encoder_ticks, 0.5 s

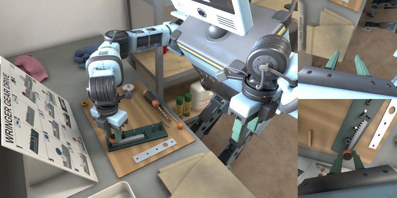R joints 131 7 -90 68 96 -93 36, 591 -9 865, 0 0 -100, -42 91 0, 31. L joints 148 67 -73 123 121 -115 -25, 363 310 1027, 0 0 -100, -100 0 0, 48. Torso joints 283. Base. Camera 766 516 1466, -41 -66 -64, -83 56 -4
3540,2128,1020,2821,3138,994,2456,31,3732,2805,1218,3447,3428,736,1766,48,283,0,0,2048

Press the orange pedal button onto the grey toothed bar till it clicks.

3534,2128,1018,2820,3133,998,2457,0,3732,2805,1217,3447,3428,736,1766,48,283,0,0,2048
